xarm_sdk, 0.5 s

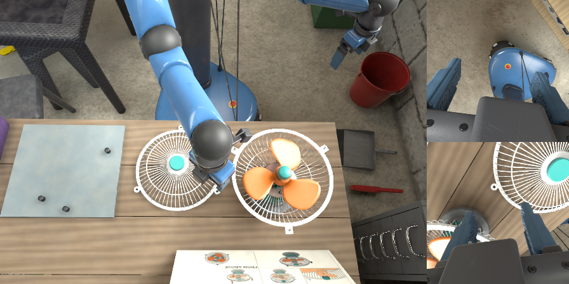R 624 -193 173, 0 1 -100, -89 -45 -1, 60. L 388 360 102, 0 0 -100, 23 -97 0, 94. Base. Camera 826 -278 918, -35 15 -92, 36 93 2
right.set_servo_cartesian([624.3, -192.7, 172.8, -179.6, 0.2, -63.5])
right.set_gripper_position(542)
left.set_servo_cartesian([388.1, 359.9, 101.8, 180.0, 0.0, 13.6])
left.set_gripper_position(850)
base.move(0.0, 0.0, 0.0)

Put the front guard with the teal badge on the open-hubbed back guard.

right.set_servo_cartesian([540.1, -249.0, 105.5, -180.0, 0.0, -18.5])
left.set_servo_cartesian([387.8, 359.8, 101.9, 180.0, 0.0, 13.6])
